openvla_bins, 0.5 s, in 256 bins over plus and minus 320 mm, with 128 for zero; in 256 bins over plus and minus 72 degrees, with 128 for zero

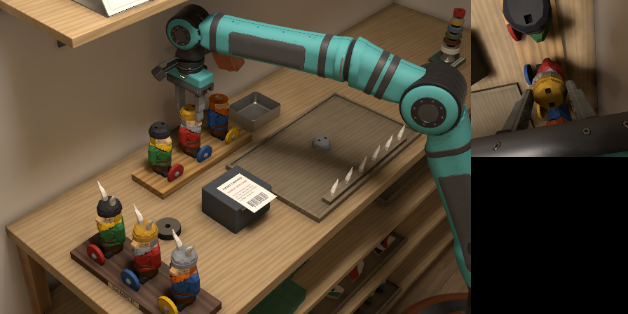R -110 -113 1614, -3 79 61, -76 -42 50, 50. Base. Camera 1043, 3 -79 -61

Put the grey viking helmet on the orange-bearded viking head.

128 126 127 128 128 128 146 128 128 128
